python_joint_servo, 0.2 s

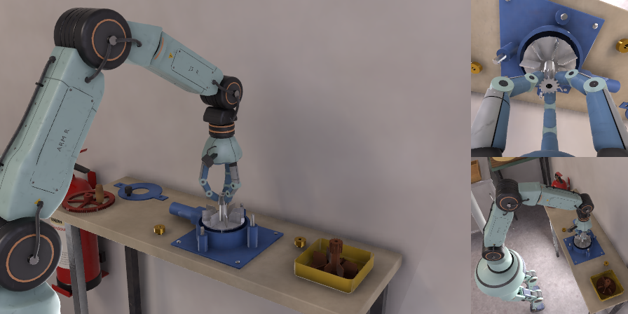R joints 8 18 96 0 60 -83, 485 -69 117, 0 -1 -100, 26 96 -1, 18, tips 0 -17 146, 14 9 146, -15 9 146. Torso joints 296. Base. Camera -453 -739 606, 78 53 -32, 56 -83 0
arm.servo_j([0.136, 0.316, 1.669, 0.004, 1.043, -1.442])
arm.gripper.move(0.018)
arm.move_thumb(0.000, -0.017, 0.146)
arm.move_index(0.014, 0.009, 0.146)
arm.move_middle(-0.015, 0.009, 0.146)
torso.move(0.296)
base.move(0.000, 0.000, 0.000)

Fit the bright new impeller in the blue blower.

arm.servo_j([0.136, 0.321, 1.676, 0.004, 1.030, -1.442])
arm.gripper.move(0.003)
arm.move_thumb(0.000, 0.000, 0.138)
arm.move_index(-0.006, -0.003, 0.134)
arm.move_middle(0.006, -0.003, 0.133)
